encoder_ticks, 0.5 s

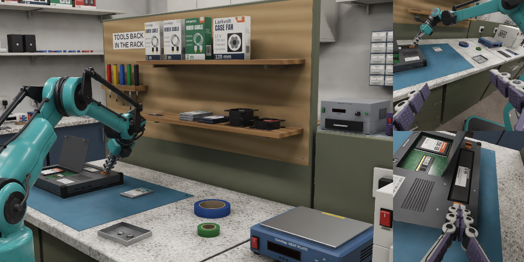R joints 16 57 112 39 71 112, 829 -245 68, 47 48 -74, 71 -70 0, 0. L joints 25 15 138 70 104 107, 441 111 200, 16 -93 -33, -89 -28 36, 116. Torso joints 93. Camera -830 -598 471, 99 1 -16, 1 -100 -1
2226,2699,3318,2489,2854,3321,0,2331,2215,3624,2847,3236,3267,116,93

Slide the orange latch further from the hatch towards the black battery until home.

2216,2714,3306,2487,2847,3329,0,2330,2215,3624,2848,3236,3267,116,93
